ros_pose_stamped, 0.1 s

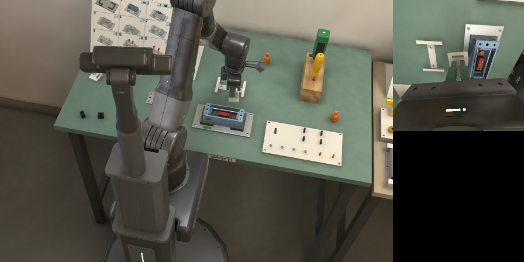R 419 -162 86, 0 -1 -100, -99 -14 0, 9. Base. Camera -758 -253 1432, 59 11 -80, 20 -98 2
pose: {position: {x: 0.4193, y: -0.1620, z: 0.0865}, orientation: {x: 0.755, y: -0.655, z: 0.004, w: 0.002}}
gripper: {position: 0.0090}
base: {forward: 0.0000, left: 0.0000, turn_left: 0.000}

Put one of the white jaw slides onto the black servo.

pose: {position: {x: 0.3755, y: -0.1341, z: 0.0861}, orientation: {x: 0.729, y: -0.685, z: 0.003, w: 0.002}}
gripper: {position: 0.0000}
base: {forward: -0.0002, left: 0.0000, turn_left: 0.000}
